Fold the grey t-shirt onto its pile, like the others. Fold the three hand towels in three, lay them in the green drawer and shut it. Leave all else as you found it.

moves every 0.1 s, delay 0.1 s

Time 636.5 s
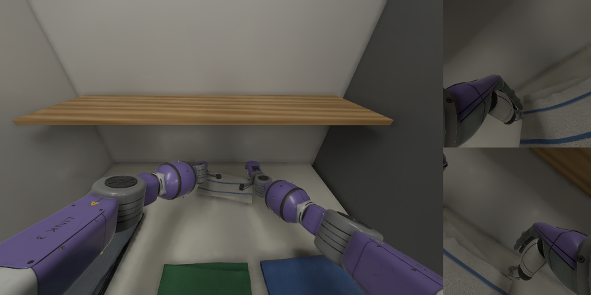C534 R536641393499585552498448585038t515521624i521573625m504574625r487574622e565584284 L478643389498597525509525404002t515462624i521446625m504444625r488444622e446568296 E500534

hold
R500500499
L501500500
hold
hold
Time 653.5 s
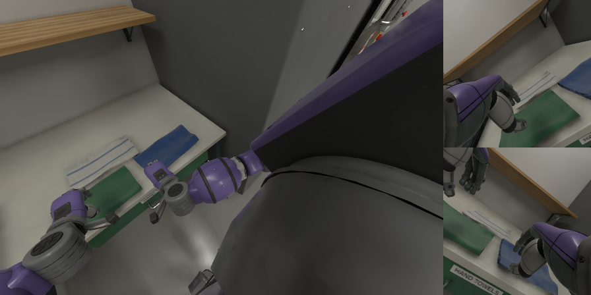C553 R444630314470588537444452567026t514527624i521568625m504568625r487568622e544590306 L403618290475592530559539430039t515480625i521426626m504425625r487425622e391559197 E460553

E642495
E617496
E585497
E551498
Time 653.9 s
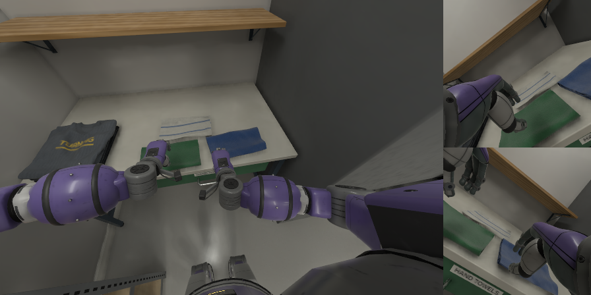C552 R500631331495588548490452587026t514527624i521568625m504568625r487568622e579590269 L452618332495592539511539409039t515480625i521426626m504425625r487425622e392559261 E493552

hold
hold
hold
hold
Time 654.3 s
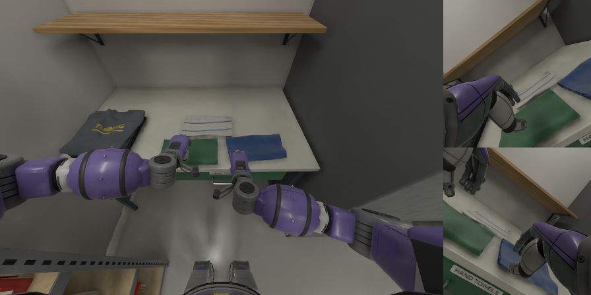C551 R513631330501588548501452588026t514527624i521568625m504568625r487568622e584591259 L466618338500592539499539408039t515480625i521426626m504425625r487425622e397559275 E500552

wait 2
R498516492499500500500t501499500 L502500509501501500500t500501500i500499500
R496531484t501498500i500501500m500501500r500501500 L504500519501503500500m500499500r500499500
R494540480498500500500 L506499525501504500500
R495536483t500498500i500502500m500502500r500502500e491509490 L507499526502504500500t500501500i500499500
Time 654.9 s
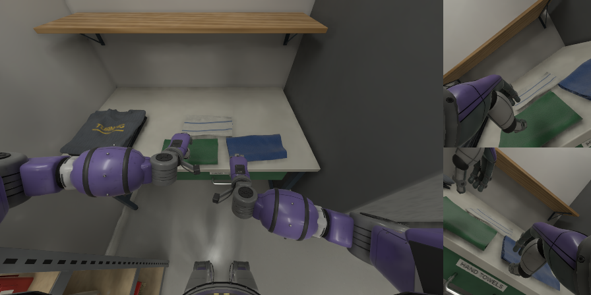C551 R513637327501588547501453588027t515526624i521568625m504568625r487568622e583593256 L467618341501592540498540408040t515481625i521425626m504425625r487425622e398559276 E500552

R495533486498499500500 L507500525502503500500
R496531489498499500500t500498500i500502500m500502500r500502500 L507500525502503500500t500502500i500499500m500499500r500499500
R496528493 L508499526502503499500e511497512
R496526496498500501500 L509500527502504499500
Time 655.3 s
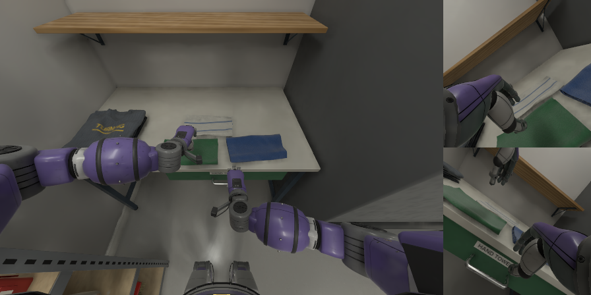C551 R511650320501589545500455589030t515524624i521570625m504570625r487570622e579596253 L470618351503591542493542410042t515482625i521424626m504424625r487424622e402559280 E500552

R497523499 L509500527502503500500
R497521501499500500500 L510500527502503500500
R498519504 L511500527502502500500
R498517507 L512500527502502499500
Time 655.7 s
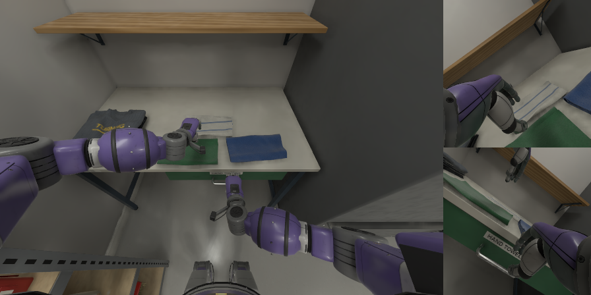C551 R509660320500590544501456590032t515523624i521571625m504570625r487571622e574598252 L474618363505590544489544411044t515483625i521424626m504424625r487423622e407559285 E500552

R499515510e490501508 L513500528503502499500e520500513
R499511512 L512500526503502500500
R499507508 L509499518502502500500
hold
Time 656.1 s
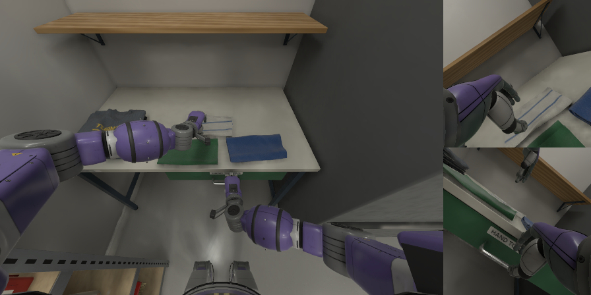C551 R509667323500590544500456590032t515523624i521571625m504570625r487571622e570599254 L479618374507588547487547413044t515483625i521424626m504424625r487423622e415559290 E500552

hold
hold
hold
hold
